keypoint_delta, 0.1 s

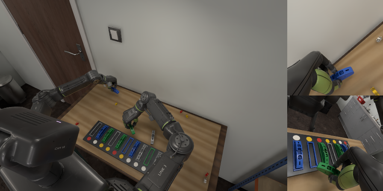R -85 788 468, -5 100 0, -93 -5 -36, 3, tips 15 33 124, 17 58 125, 7 44 67, -10 41 60, -21 40 54. L -223 788 777, 3 100 4, -56 5 -83, 4, tips 15 -32 124, 16 -57 125, 7 -44 68, -10 -40 60, -21 -40 54. Base. Camera 883, -1 74 67, 100 1 0

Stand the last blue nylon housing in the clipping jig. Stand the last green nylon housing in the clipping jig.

R512501482497500498504500505t502517494i502485494m500500497r500501497l500501498 L514500455501500502501501491t502483494i503517493m500500498r500499498l500500499 B500500500
